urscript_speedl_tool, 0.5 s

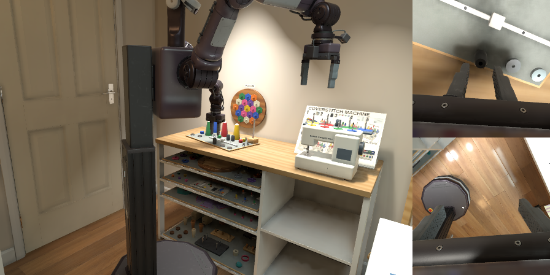R 365 51 942, 0 100 0, 40 0 -92, 110. L 66 412 1693, 0 100 0, 83 0 -55, 35. Base. Camera 1251, 1 25 97, 100 -3 0

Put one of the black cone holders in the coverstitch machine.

speedl(in_tool([0.000, 0.000, 0.000, 0.00, 0.00, 0.00]), a=5) # right
rq_move(0) # right
speedl(in_tool([0.004, -0.003, 0.057, 0.00, 0.00, -0.01]), a=5) # left
rq_move(174) # left
set_base([0.000, 0.000, 0.000])
